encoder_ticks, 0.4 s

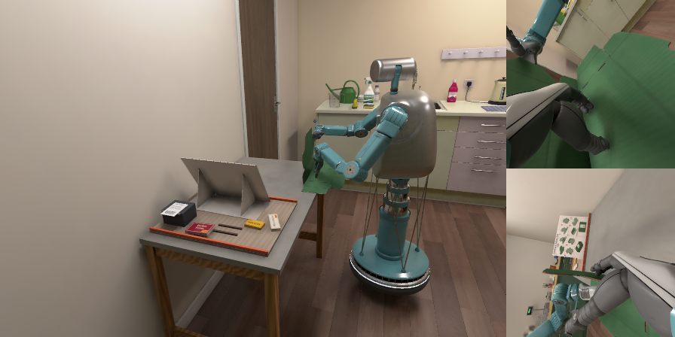R joints 42 28 -25 67 118 -81 38, 505 -126 200, -49 84 23, 66 53 -53, 96, tips 15 -12 123, 21 104 125, 4 104 125. L joints 35 17 -44 97 43 -66 -38, 468 20 18, 21 2 -98, -19 98 -2, 64, tips 14 -7 125, 20 -85 126, 4 -86 125. Torso joints 283. Base. Camera 131 1803 771, 37 -85 -37, -93 -37 -6
2531,2369,1769,2810,3390,1121,2480,96,15,-12,123,21,104,125,4,104,125,2442,2242,1544,3155,2538,1295,1613,64,14,-7,125,20,-85,126,4,-86,125,283,0,0,2048

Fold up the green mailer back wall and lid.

2577,2321,1773,2697,3381,1196,2583,96,15,-12,123,21,106,124,3,105,126,2438,2241,1540,3143,2533,1300,1609,61,15,-10,125,21,-84,126,4,-86,125,282,0,0,2048
